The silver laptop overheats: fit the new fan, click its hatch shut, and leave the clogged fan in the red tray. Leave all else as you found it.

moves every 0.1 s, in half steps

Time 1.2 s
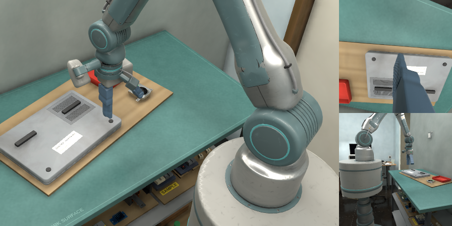C542 R483717480499600500426500433090e527573448

hold
hold
hold
hold
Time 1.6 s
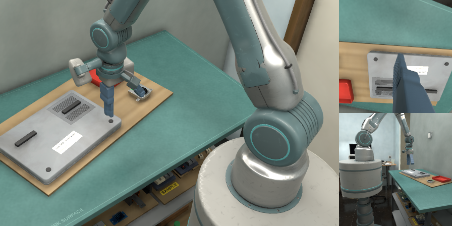C542 R483716480500600501426500433090e527573449

hold
hold
hold
R490502505500486500487
R478506512500470500500
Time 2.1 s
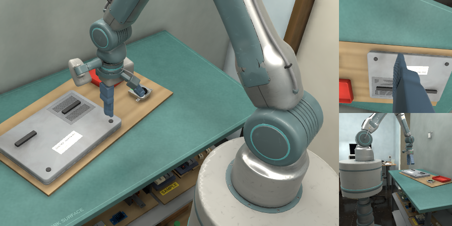C542 R482717480500600501428500430090e527574449

R457514525500444500500
R437518535500422500500
R423524543498406501500
R420526545498398501500
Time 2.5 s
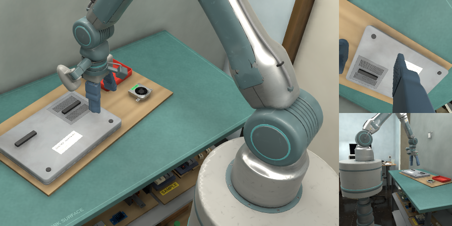C542 R470721487500600500471500404077e519582454

R420526545501396502500
R421524546500396502500
R423524543500400502500
R427522541499408502500
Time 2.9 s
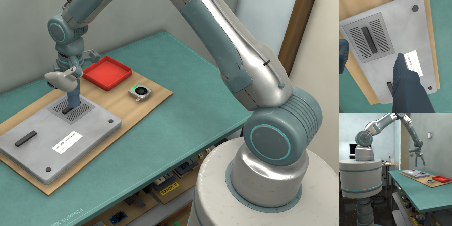C542 R455726495500600500535500406077e509594460

R447516531501432503500
R466508518502456501500
R486502507502478501500
R497498503
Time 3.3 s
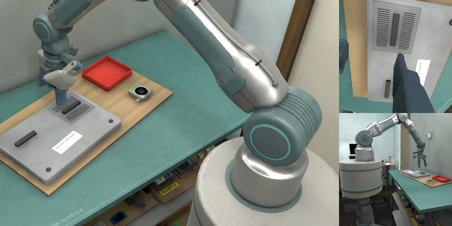C542 R444729501501600500572500431077e504602462

hold
hold
hold
hold
R504496499
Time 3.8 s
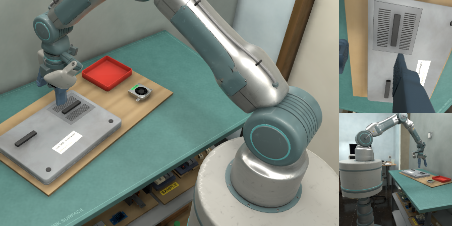C542 R444729501500600500572500431077e504602462

R504494499
R504494499
hold
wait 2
R503510500
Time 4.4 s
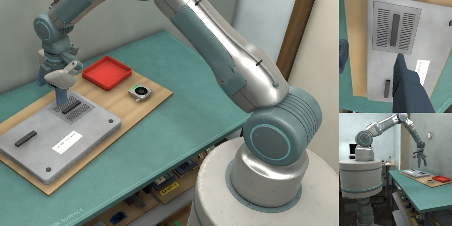C542 R445729501500600500572500431077e505601462

R503524500
R503544503501500499500
R501556504
R501554501
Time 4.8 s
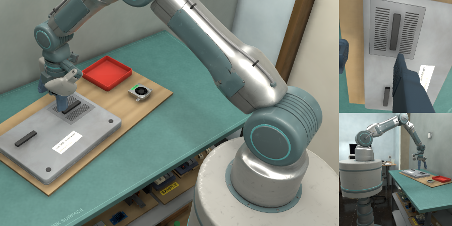C542 R445737501501600501572500431077e502607464

R503540500
R501520501503498500500
R500510503
R499510501501498499500
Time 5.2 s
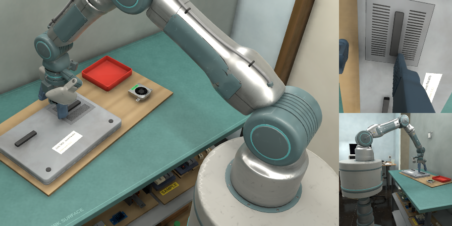C542 R444743502501600502573500431077e500611464

R503518500501494499500
R503520500501490499500
R503524500501486499500
R501526501501484499500
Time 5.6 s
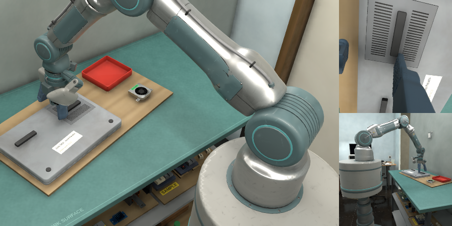C542 R444744502501600502576500435077e499612465

R501526502503484497500
R501524502506488495500
R498524501508490494500
R498524501510492493500
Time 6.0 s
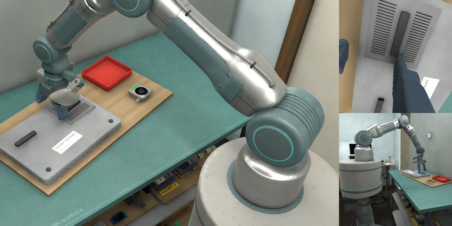C542 R444744502503600504581500441077e499612464

R498524501510492493500
hold
hold
hold
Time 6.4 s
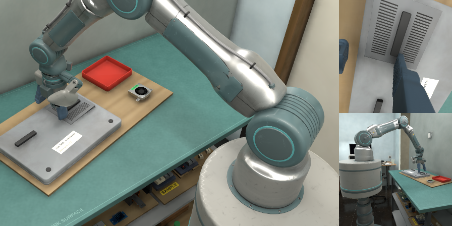C542 R444744502505600507582500443077e498613463

R502510499500498500500
R505494497497502502500
R506480495495502506500
R509466496495502506500
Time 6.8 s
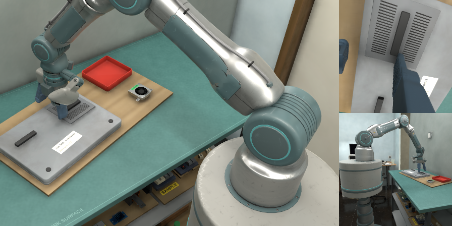C542 R444742501503600504581500441077e499610463

R508460497494518505500
R504468499494542502500
R503482503494572499500
R500492506494594497500
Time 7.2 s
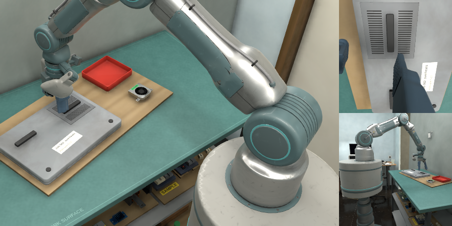C542 R445737501502600500562499421077e502607464

R498498506492604497500
R498500504492608498500
R499500504493608502500
R500500506494606504500
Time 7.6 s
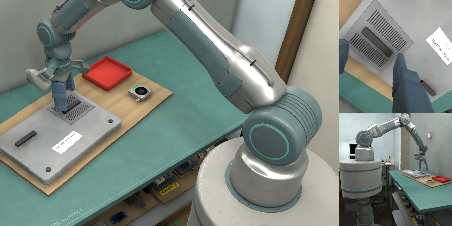C542 R444737503499600492481492402077e503609467

R499504506494588503500
R500510504496568501500
R501522502498538501500
R502530503
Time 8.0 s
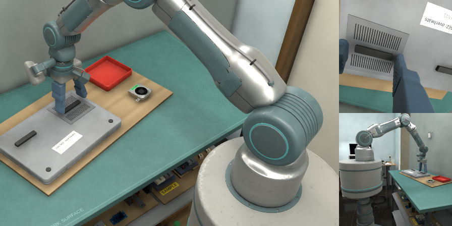C542 R444741503494599491444489418077e503610469

R503526503
R504514502501500502493
hold
R506500500500500500487
